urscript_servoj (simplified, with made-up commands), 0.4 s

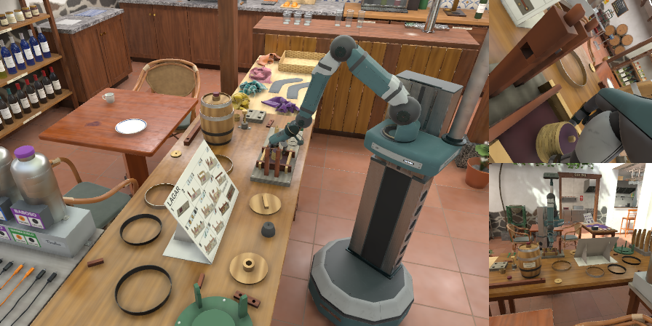R joints 68 47 119 -25 -24, 253 -475 85, -20 -16 -97, 65 -76 -1, 29, tips 15 15 124, 15 74 125, 6 45 63. Torso joints 758. Base. Camera 1374 496 1049, -56 -60 -57, -73 68 0
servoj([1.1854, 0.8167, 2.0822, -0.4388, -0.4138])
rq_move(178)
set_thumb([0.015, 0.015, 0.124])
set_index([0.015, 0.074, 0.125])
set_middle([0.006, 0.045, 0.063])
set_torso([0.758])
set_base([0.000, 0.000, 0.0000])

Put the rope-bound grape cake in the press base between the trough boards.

servoj([1.1860, 0.8227, 2.0818, -0.4487, -0.4108])
rq_move(217)
set_thumb([0.016, 0.035, 0.121])
set_index([0.017, 0.055, 0.121])
set_base([0.000, 0.000, -0.0006])
